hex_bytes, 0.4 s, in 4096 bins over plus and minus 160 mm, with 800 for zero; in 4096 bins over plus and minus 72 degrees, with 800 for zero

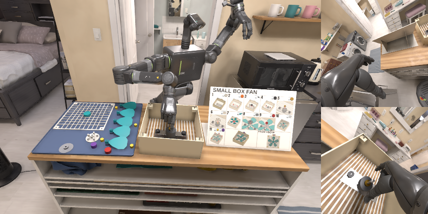R 71 549 695, 0 100 0, -2 0 -100, 62, tips 15 -6 124, 15 99 125, 6 44 74, -10 40 66, -21 39 60. L 500 198 1159, 0 100 0, -40 0 92, 96, tips 15 12 123, 21 -106 124, 4 -106 125, -13 -107 122, -28 -104 102. Base. Camera 640, 2 55 84, 100 -3 0

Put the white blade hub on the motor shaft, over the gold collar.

4DB86765A8007FD8938DE8028348018017308018008008008008008008008008007FC800801800800800000800800800800800800800800800800800800800800800800800800
